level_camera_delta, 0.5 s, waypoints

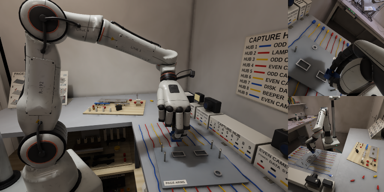R 122 274 469, -1 100 2, 8 2 -100, 15, tips 21 47 176, 33 84 178, 9 83 178, -14 60 79, -31 60 72. Base. Camera 380, 0 27 96, 100 0 0

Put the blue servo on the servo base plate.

R501504498499502499485t502516495i499491497m499492496r500500500l501500500 B500500500
